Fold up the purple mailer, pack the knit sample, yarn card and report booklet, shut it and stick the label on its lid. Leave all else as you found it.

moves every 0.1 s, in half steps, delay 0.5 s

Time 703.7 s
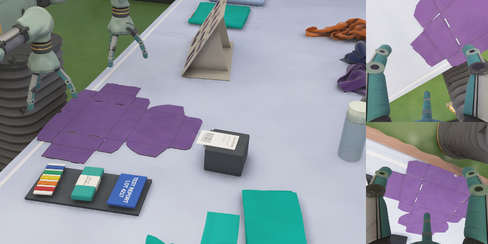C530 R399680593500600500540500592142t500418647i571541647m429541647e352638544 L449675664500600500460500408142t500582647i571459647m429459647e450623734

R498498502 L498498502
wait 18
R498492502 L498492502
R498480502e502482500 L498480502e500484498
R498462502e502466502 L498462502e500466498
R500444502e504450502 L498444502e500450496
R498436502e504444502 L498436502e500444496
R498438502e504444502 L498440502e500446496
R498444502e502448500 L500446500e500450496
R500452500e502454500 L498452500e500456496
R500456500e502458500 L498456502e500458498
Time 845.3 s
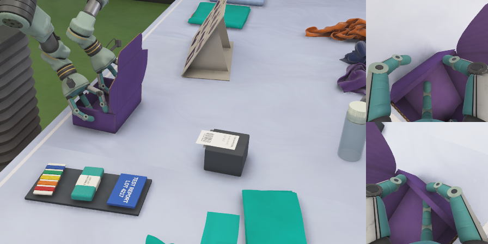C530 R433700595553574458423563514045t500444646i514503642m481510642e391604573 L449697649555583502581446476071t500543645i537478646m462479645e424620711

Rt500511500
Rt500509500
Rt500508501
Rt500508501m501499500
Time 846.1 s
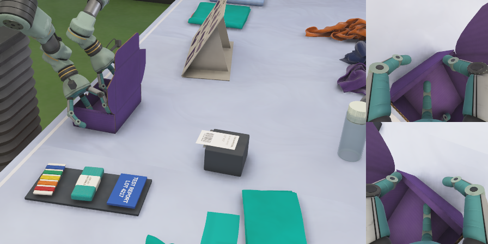C530 R434700594552575459422562514082t500439647i537521646m462522646e391604573 L449697648555583502581447476070t500543645i537478646m463479645e424620711

Rt500508500
Rt500508500
Rt500509500
hold
Rt500509500
hold
hold
hold
hold
Rt500509501
hold
hold
Rt500509500
hold
Rt500509500
Rt500509500
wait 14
Rt500508500 L498474500
L498432500
R494492500 L486400504498498506500
R494470500 L468394511494494518500
R494450500 L436410525489490532500
R496436500t500502500 L407428536487488542500
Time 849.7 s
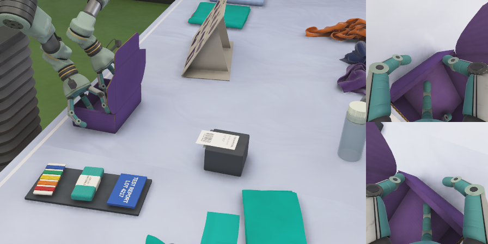C530 R434700594553574458423562514079t500443647i537521646m463521646e391604573 L449697649555583502581447476070t500543645i537478646m463479645e424619711

R484430504506502504500t500497500 L391446542487486548500
R464424507516504512500t500497500 L391462540487484550500
R432424513526506520500t500500499 L415474531489486542500
R402428518534506527500t500503500e443448425 L450486517494492526500
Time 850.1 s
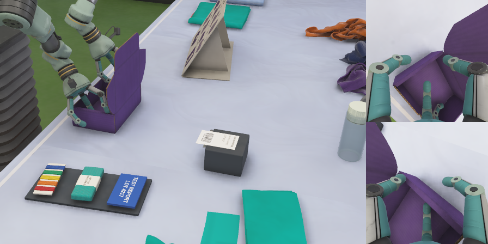C530 R433698594552575459422562514075t500449647i537521646m463521646e390601572 L446681650550586501585451479070t500543645i537478646m463479645e422609717

R380438524538506529500t500506500e439460421 Le498500510
R368446528539508531500t500507501e439474419
R372458526539510533500t500506499e443496419
R382466524539510535500e445508421
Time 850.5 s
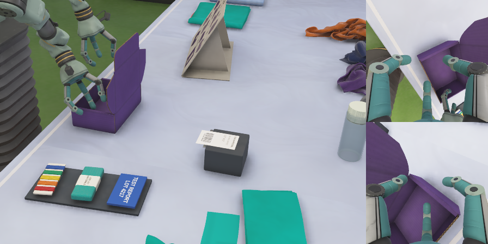C530 R430685595548579462420557518076t500448647i537521646m463521646e384591565 L428672657525597497596475490070t500543645i537478646m463479645e420607729

R412476519532508529500
R450486511520504518500
hold
hold
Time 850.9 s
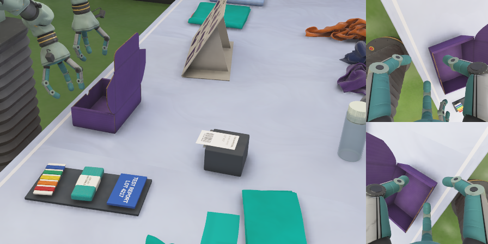C530 R408675600532593480413537532071t500454647i537521646m463521646e373585551 L423671658517598495598483493070t500543645i537478646m463479645e420607730

hold
hold
R496498500
L496498502
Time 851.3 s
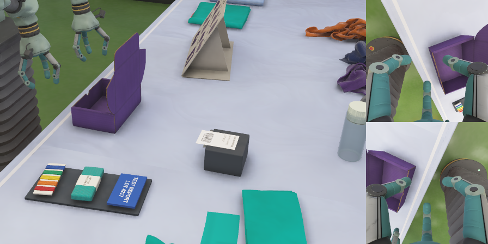C530 R394672603518598495410518541070t500457646i537521646m463521646e368587543 L423671658517598495598483493070t500543645i537478646m463479645e420607730

R496498502 L496498502
R496498502
hold
hold
hold
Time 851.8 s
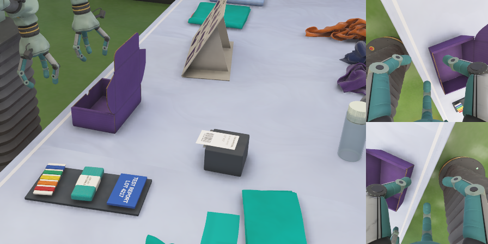C530 R394672603517599496410517541070t500457646i537521646m463521646e368587543 L423672658517598495598483493070t500543645i537478646m463479645e420607730

Rt500498500i502501500m498501500
Rt500489504i510506503m490506503
Rt500476504i522513503m478513503
Rt500470502i529517501m471517501
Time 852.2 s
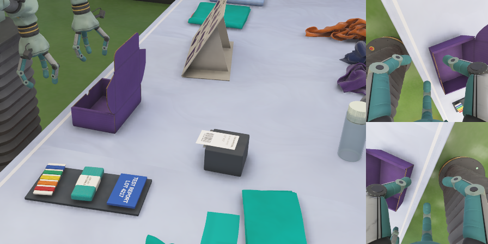C530 R394672604517599496410517541070t500457646i537521646m463521646e368587543 L423672658517598495598483493070t500543645i537478646m463479645e420607730

Rt500474498i525515498m475514498
Ri515509497m485509497
Rt500490497
hold
Rt500498500
hold
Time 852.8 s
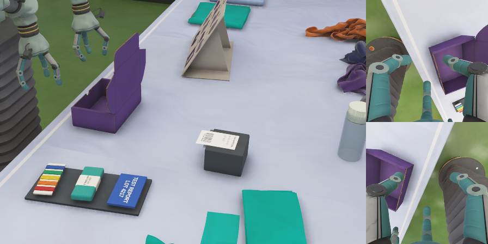C530 R394672604517599496410517541124t500430649i561535649m439535649e368587543 L423672658517598495598483493070t500543645i537478646m463479645e420607730

B501499503
B503495508
B504493512
B502495509
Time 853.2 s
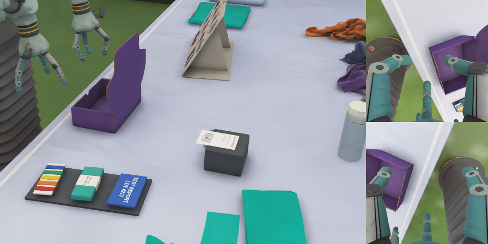C530 R394672604517599496410517541142t500417646i571541647m429541647e368587543 L423672658517598495598483493070t500543645i537478646m463479645e420607730

hold
B501499502
B502498504
B502497506
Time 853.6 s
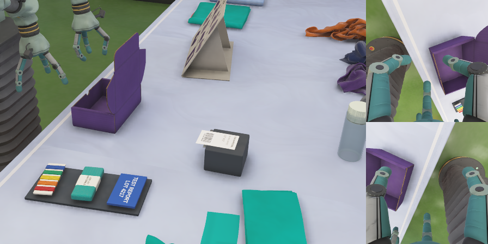C530 R395672604517598496410517539142t500418647i571541646m429541646e370587543 L424672659517598495598483494070t500543645i537478646m463479645e419607731

B502496507
L498498498 B502495508
B503494510
B504493511
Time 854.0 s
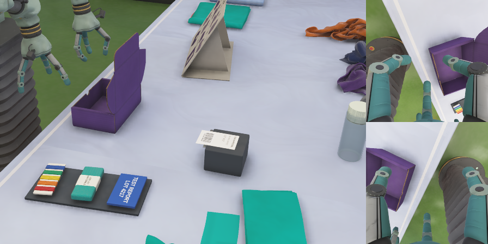C530 R396672604517598496409517538142t500418647i571541646m429541646e372587543 L424671659517598496598483495070t500543645i537478646m463479645e418607731

B504493513
B504492514
B505492515
B505491516
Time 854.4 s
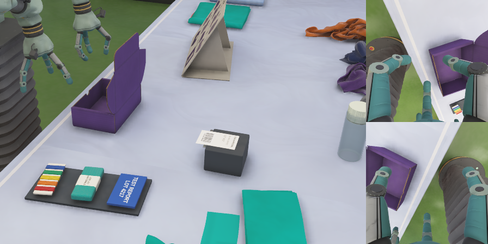C530 R398672603517599497408517536142t500418647i571541646m429541646e375587542 L424672659517598496598483497070t500543645i537478646m463479645e417607731

B505491517
B505490517
B506490517
B506490517
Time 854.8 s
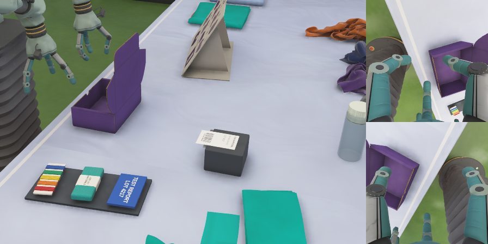C530 R400672604517599497407517533142t500418647i571541646m429541646e380587541 L425672660517598497598483501070t500543645i537478646m463479645e415607732

B506490518
B505491518
B505491517
B505491516
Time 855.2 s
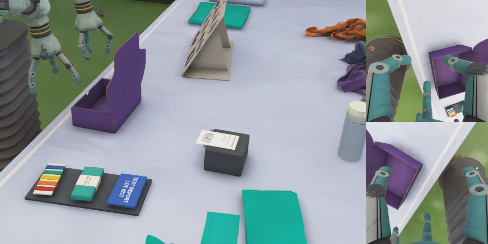C530 R404672604517599498406517528142t500418647i571541646m429541646e387587540 L426672662517598498598483506070t500543645i537478646m463479645e412607733

B505491516
B505491516
B505492514
B504493513
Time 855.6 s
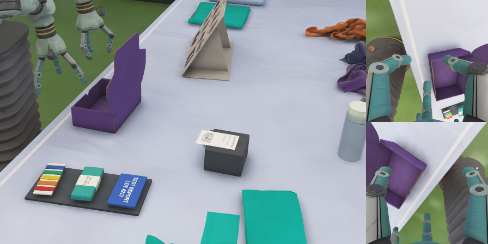C530 R408672604517599499404517523142t500418647i571541646m429541646e394587540 L427672663517598499598483511070t500543645i537478646m463479645e409607734

B503493512
B503494511
B503495509
R498498500 B503496508
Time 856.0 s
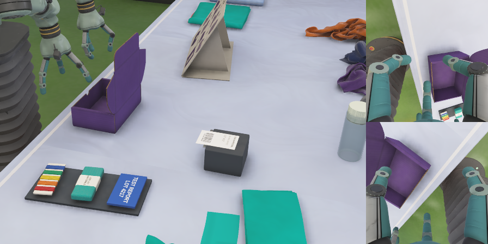C530 R411672605517599500403517519142t500418647i571541646m429541646e400587540 L427672665518598499597483515070t500543645i537478646m463479645e407607734

B502496506
B501497504
B501498503
hold
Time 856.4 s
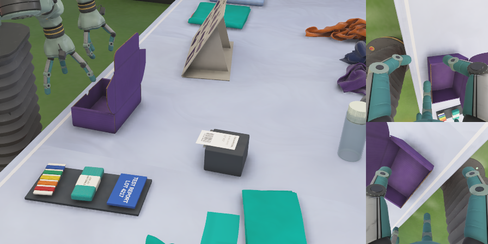C530 R414672605517599500403517516142t500418647i571541646m429541646e405587540 L428672665518598500597483519070t500543645i537478646m463479645e405607734

hold
B500499502
B501498504
B502497506
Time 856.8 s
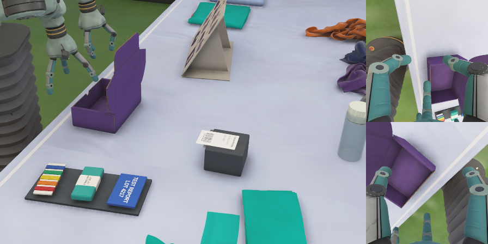C530 R415672605517599501402517514142t500418647i571541646m429541646e407587540 L428672666518598500596483520070t500543645i537478646m463479645e404607734

B502496506
B502496507
B503496508
B503496508
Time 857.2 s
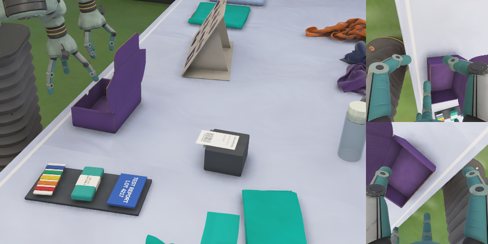C530 R415672606517599501402517514142t500418647i571541646m429541646e408587540 L428672666518598500596483521070t500543645i537478646m463479645e404607734

B502495508
B502496507
B502496507
B502497505
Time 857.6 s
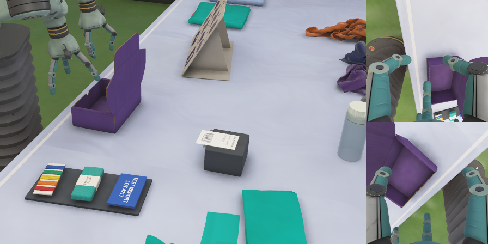C530 R417672606517599501402517512142t500418647i571541646m429541646e410587541 L428672667518598501596483523070t500543645i537478646m463479645e403607734

B501498504
hold
hold
hold
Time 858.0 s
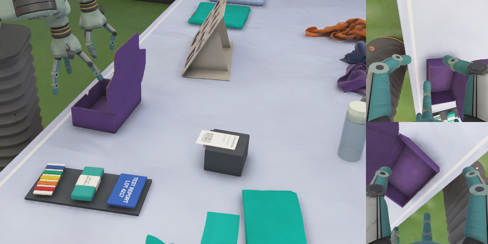C530 R418672606517599501402517510142t500418647i571541646m429541646e413587541 L428672667518598501595483525070t500543645i537478646m463479645e402607735

hold
hold
hold
R498508500e502514500 L498508500e502512500
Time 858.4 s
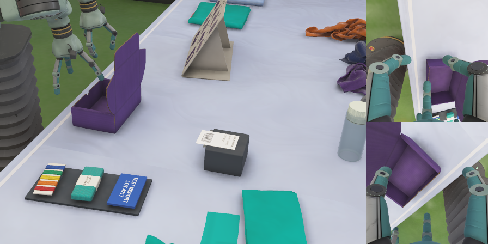C530 R419672606517599502402517509142t500418647i571541646m429541646e414587541 L429672668518598501595483526070t500543645i537478646m463479645e401607735

R498524500e502528500 L498524500e502528500
R498540500e502544500 L496540500e502544500
R498544500e500548500 L498544500e500548498
R498536500e498542500 L498534500e500540498
L498518500
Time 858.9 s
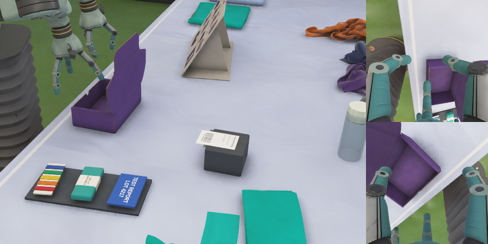C530 R419672606517599502402517509142t500418647i571541646m429541646e414587541 L429672668518598501595483526070t500543645i537478646m463479645e401607735

hold
hold
hold
hold
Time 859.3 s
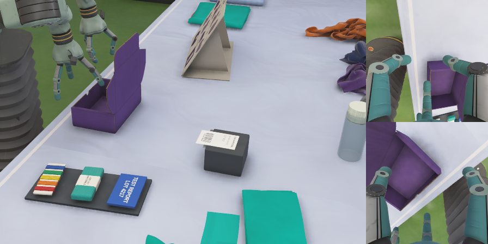C530 R419679607517599502402517509142t500418647i571541646m429541646e414595541 L429679668517598501595483526070t500543645i537478646m463479645e401615735

hold
R495490464500502502500t500505500i495497500m505497500
R493482426500502506500t500512500i489494500m511494500
R490484384500504508500i490494500m510494500
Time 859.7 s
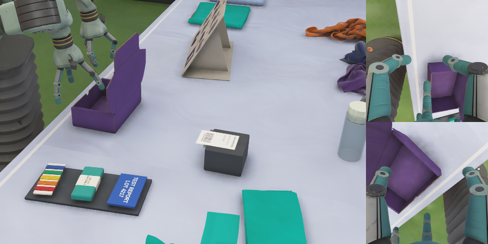C530 R419680607517598502402517509142t500418647i571541646m429541646e414595541 L428680668518598501595483525070t500543645i537478646m463479645e401616735

R488494364500504508500t500509500i490494500m510494500
R486504352500504508500t500506500i490494500m510494500e400524364
R488510352500504508500t500506500i490494500m510494500e392544368
R488514354498502508500t500506499i491495500m509495500e388568376
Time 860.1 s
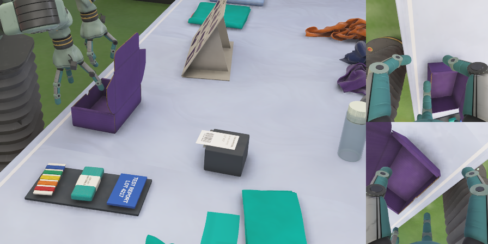C530 R419679602516599501402516509137t500423647i566538647m434538647e411595535 L429680668517598501595483526070t500543645i537478646m463479645e401616735

R488518356498502508500t500507499i496498500m504498500e384586388
R488520354498502508500t500507500i497498500m503498500e382592406
R488522354498504508500t500501500i496498500m504497500e381584424
R486524356498504508500t500510501i480489498m520488498e391578444
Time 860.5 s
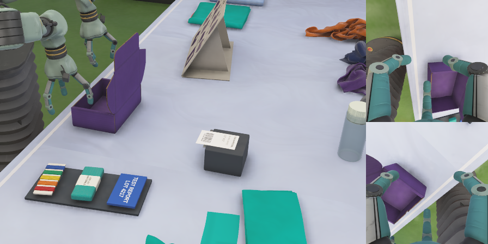C530 R417679576511599502401511512110t500434647i553531647m447531647e394599510 L428680668518598501595483525070t500543645i537478646m463479645e401616735

R488526362496504508500t500503500i499500500m500500499e403568458
R490528380496504508500t500508500i494496500m506497500
R492530404496504508500t500499499i510505500m490506500
R495522442
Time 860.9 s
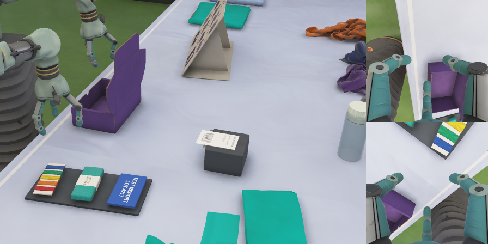C530 R415683550506600502401506513097t500441647i548528647m452528647e372615492 L428680668518598501595483525070t500543645i537478646m463479645e401616735

hold
Ri503502500m497502500
R500496500
hold
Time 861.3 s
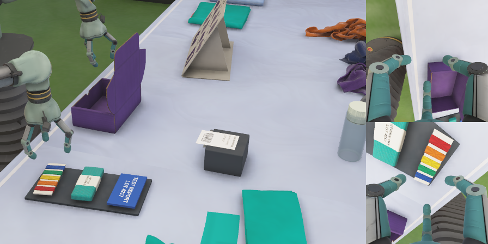C530 R413689528501600501401501515083t500447647i541524647m459524646e356626486 L428680667518598501595483525070t500543645i537478646m463479645e401616735

hold
R498496502
hold
R498494504
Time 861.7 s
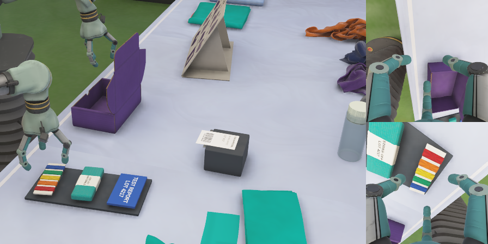C530 R413690525500600500401500516094t500445646i548527646m452528646e354627485 L429680668518598501595483526070t500543645i537478646m463479645e401616735

R498494504
R498494504
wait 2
R498522494500490500500
R498546488500480500500
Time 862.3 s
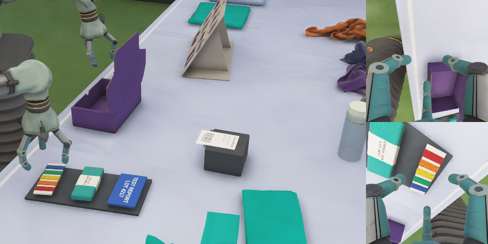C530 R413690525500600500401500516094t500445646i548527646m452528646e354627485 L428680668518598501595483525070t500543645i537478646m463479645e401616735

R496566488500482500500
R498564494
R498552500
R498536502
R496518502
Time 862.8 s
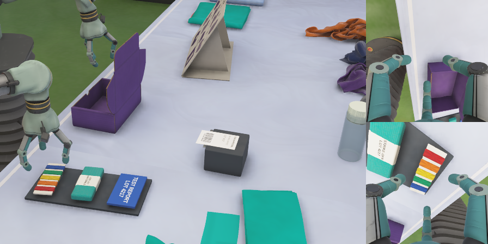C530 R413694524500600500401500511094t500445646i548528646m452528646e354628485 L428680668518598501595483525070t500543645i537478646m463479645e401616735

hold
hold
hold
hold
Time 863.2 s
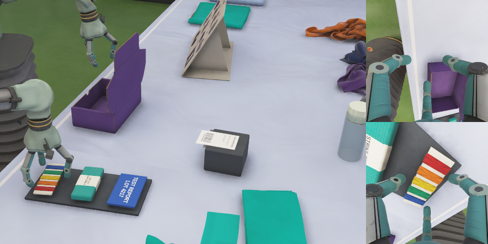C530 R413704523499600500400499506094t500445646i548528646m452528646e355629486 L429680668518598501595483525070t500543645i537478646m463479645e401616735

Rt500509500i493496500m508495500
Rt500513500i489494500m511494500
Rt500512500m511494500
Rm506497500
Rt500504499i494496499m506496499
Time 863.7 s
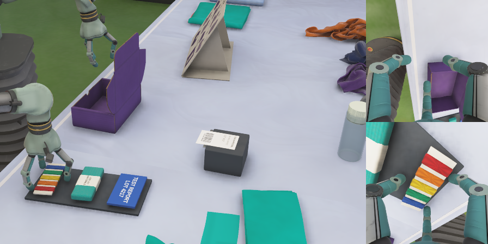C530 R413705523500600500400500507094t500445646i548528646m452528646e355629485 L428680668518598501595483525070t500543645i537478646m463479645e401616735

Rt500510498i487492497m512492497
Rt500516497i481487495m518489495
Rm514491496
Rt500521495i486487496m513489496
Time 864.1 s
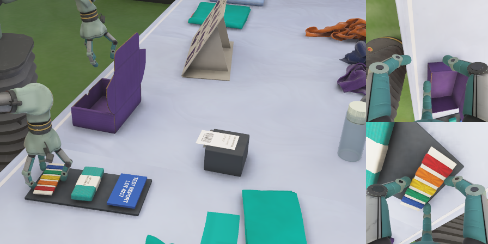C530 R413705523500600500400500507072t500456647i539523647m462522646e355629485 L428680668518598501595483525070t500543645i537478646m463479645e401616735

Rt500522495i493489498m508486497
Rt500520496i496489498m507485497
Rt500519496i496488498m506484497
Rt500518496i497488498m505484497
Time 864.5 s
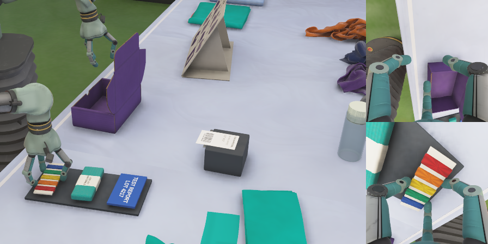C530 R413705523500600500400500507059t500457646i528519645m472521645e355629485 L428680668518598501595483525070t500543645i537478646m463479645e401616735

Rt500517496i499489498m503485497
R498492502i500489499m502486498
R498480502i501489499m501486498
R512464498t500519496i500488498m502485497
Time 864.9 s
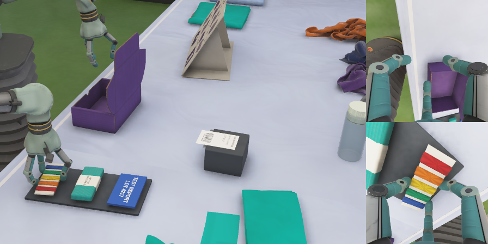C530 R413705523500600500400500507058t500456647i527519645m472520645e355629485 L428680668518598501595483525070t500543645i537478646m463479645e401616735

R534448495t500520496i499488498m503484497
R566446489500502500500
R596452486500506500500t500521495i500487498m504484497
R618468480500508500500i500486498
R628480478498508500500
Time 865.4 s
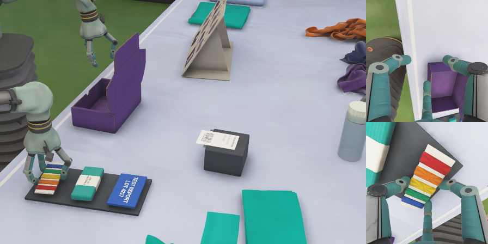C530 R413702523500600500400500507058t500456647i527518645m471519645e355629485 L428680668518598501595483525070t500543645i537478646m463479645e401616735

R630490478498508498500i500487498m503485497
R628496478498508498500
R622504480500508498500
R614512480500506498500
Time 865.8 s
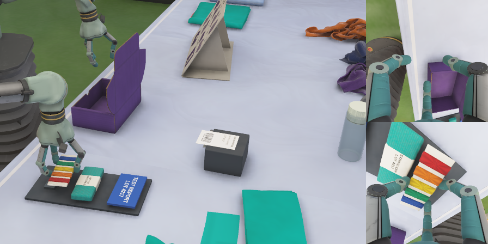C530 R428695520500600501400499509058t500455647i527517645m472518645e366624489 L428680668518598501595483525070t500543645i537478646m463479645e401616735

R594522484500504498500
R568530489
R538526495498502498500
R516514498
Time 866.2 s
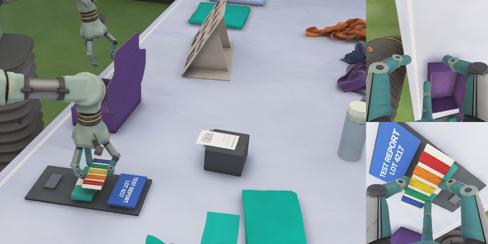C530 R452694516499600500401499514058t500455647i528517645m472518645e385620498 L429680668518598502595483525070t500543645i537478646m463479645e401616735

hold
hold
hold
hold
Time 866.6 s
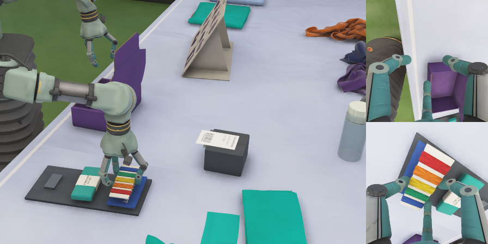C530 R466699513499600501401499516058t500455647i528517645m472518645e397623507 L429680668517598501595483525070t500543645i537478646m463479645e401616735

R498502500
R498508500
R498512500
R500512502
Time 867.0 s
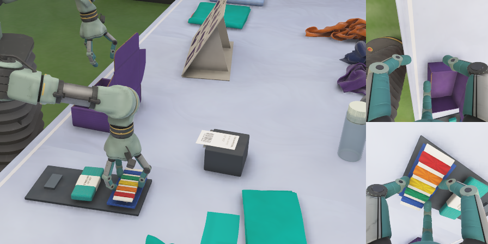C530 R467700513500600500401500517058t500455647i528517645m472518645e398624508 L428680668518598501595483525070t500543645i537478646m463479645e401616735

R498508502
hold
hold
hold
R498496502
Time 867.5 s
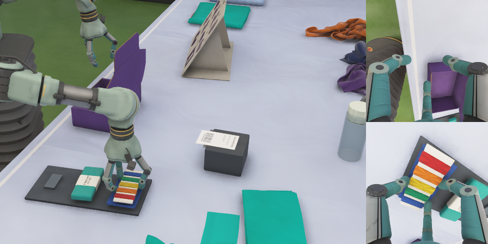C530 R467702513500600500401500517058t500455647i528517645m472518645e398625508 L428680668518598501595483526070t500543645i537478646m463479645e401616735

hold
hold
hold
hold
hold
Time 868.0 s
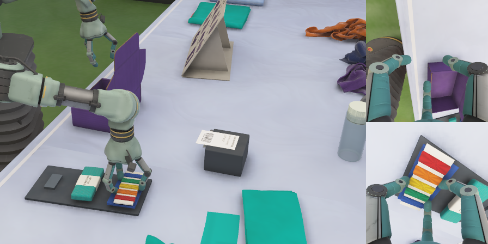C530 R467702513500600500401500517058t500454647i528516645m472518645e398625508 L428680668518598501595483525070t500543645i537478646m463479645e401616735

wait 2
Rt500516497i499493499m503491498
Rt500505500i500498500m501497500
Rt500499500i501500500m499500500
Rt500498500i502501500m498501500
Rt500497500i504501500m496501500
Rt500497500i506503500m494502500
Rt500487500i520510501m481509501
Rt500487499i525514500m475512500
Rt500492499i525514499m475512499
Rt500501500i518510498m491504500
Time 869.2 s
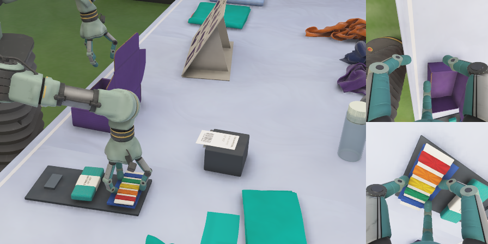C530 R467702513500600500401500517061t500451647i528518645m471519645e398625508 L428680668518598501595483525070t500543645i537478646m463479645e401616735

Rt500504500i511506498m501500500
Ri498499500m505497501
Ri492495502
Ri490494502
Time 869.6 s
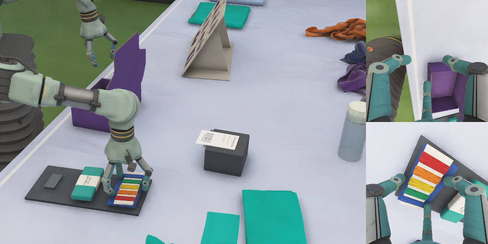C530 R467702513500600500401500517098t500439647i547528646m452528646e398625508 L428680668518598501595483525070t500543645i537478646m463479645e401616735

R498492502
R498474502m501500500
R492456502
R468436505500498500500
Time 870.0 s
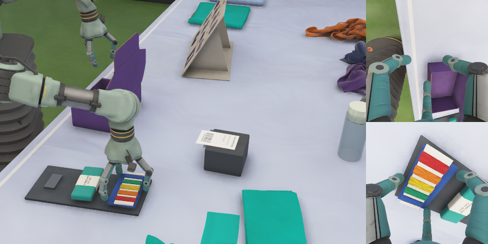C530 R467703513500600500401500517107t500443647i558534645m449530646e398625508 L428680668518598501595483525070t500543645i537478646m463479645e401616735

R436430511500496500500
R402434514500492500500
R382450518500492500500
R384476518500492502500
